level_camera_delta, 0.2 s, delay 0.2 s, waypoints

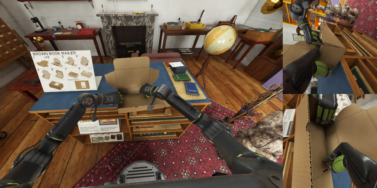R 30 509 463, 8 89 44, -85 -17 49, 0, tips 9 39 122, 17 49 125, 6 45 62, -10 43 56, -22 42 51. L -164 524 418, 5 80 60, -99 11 -6, 5, tips 15 -41 124, 21 -60 124, 4 -61 123, -12 -61 121, -27 -63 109. Base. Head -4 47. Camera 1392, 0 73 68, 100 0 0

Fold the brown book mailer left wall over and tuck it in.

R501504500499500499500t515539475i508468479m500500500r500500500l501499501 L502510500501497504496t499484494i500506498m500501499r500502499l500502499 B500500500 E503499
